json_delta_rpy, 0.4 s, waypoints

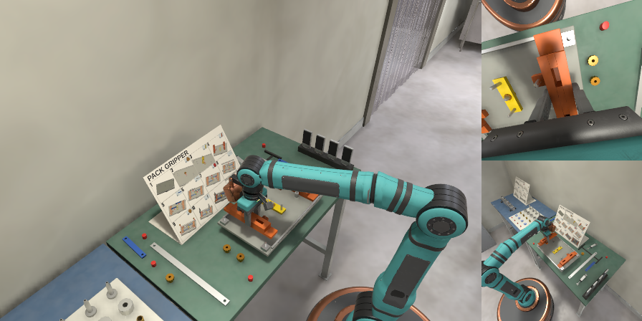R 530 143 129, 0 0 -100, 1 100 0, 40. Base. Camera -21 850 1130, 50 -59 -63, -77 -63 -2

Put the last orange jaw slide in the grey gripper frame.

{"arm": {"position": {"x": -0.1, "y": -0.5, "z": -6.6}, "rotation": {"roll": 0.1, "pitch": -0.1, "yaw": 0.0}, "grip": 0.23}, "base": {"forward": -0.2, "left": 0.1, "turn_left": 0.0}}
